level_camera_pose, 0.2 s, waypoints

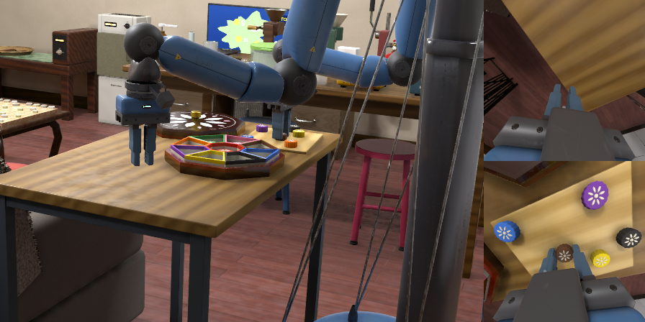R 130 454 1989, 0 100 0, 46 0 89, 33. L -175 380 1387, 0 100 0, 91 0 41, 16. Base. Camera 480, 1 26 97, 100 -5 0
R533613747500600500546500589033 L456595597500600500591500541016 B500500500

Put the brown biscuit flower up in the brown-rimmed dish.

R533611747500600500546500589032
